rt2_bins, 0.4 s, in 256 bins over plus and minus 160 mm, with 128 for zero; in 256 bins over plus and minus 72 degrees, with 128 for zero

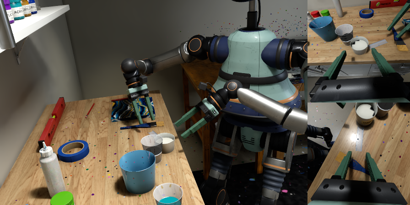R 413 -279 52, 18 44 -88, 92 -39 0, 44. L 441 -90 72, 63 -57 -54, -67 -74 -1, 80. Camera 1180 423 578, -70 -59 -40, -61 78 -9

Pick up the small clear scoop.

0 133 139 111 128 128 128 114 128 128 128 128 128 128 0
